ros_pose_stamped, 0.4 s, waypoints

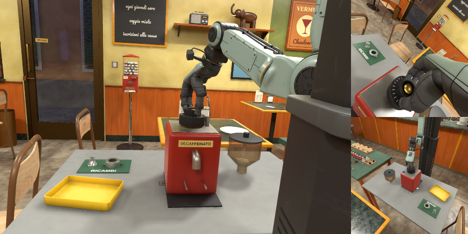R 471 248 280, 0 0 -100, 87 50 0, 49, tips 20 21 149, 31 89 150, 8 89 150, -14 51 68. Camera -325 216 418, 97 11 -21, 12 -99 5
pose: {position: {x: 0.4714, y: 0.2482, z: 0.2798}, orientation: {x: 0.500, y: 0.866, z: -0.002, w: 0.001}}
gripper: {position: 0.0493}
thumb: {thumb_x: 0.0198, thumb_y: 0.0206, thumb_z: 0.1487}
index: {index_x: 0.0308, index_y: 0.0889, index_z: 0.1498}
middle: {middle_x: 0.0078, middle_y: 0.0890, middle_z: 0.1498}
ring: {ring_x: -0.0138, ring_y: 0.0512, ring_z: 0.0679}

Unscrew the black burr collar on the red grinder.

pose: {position: {x: 0.4716, y: 0.2483, z: 0.2797}, orientation: {x: 0.255, y: 0.967, z: 0.000, w: 0.000}}
gripper: {position: 0.0346}
thumb: {thumb_x: 0.0211, thumb_y: 0.0444, thumb_z: 0.1443}
index: {index_x: 0.0301, index_y: 0.0773, index_z: 0.1478}
middle: {middle_x: 0.0078, middle_y: 0.0776, middle_z: 0.1467}
ring: {ring_x: -0.0143, ring_y: 0.0520, ring_z: 0.0677}
